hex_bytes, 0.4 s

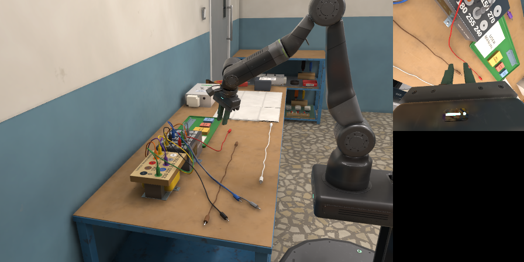R 91 468 1263, -16 96 22, -57 -28 78, 23. Base. Camera 628, -1 38 93, 100 3 0

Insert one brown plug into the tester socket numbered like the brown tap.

6C771D9217A04223D9CA4800800800
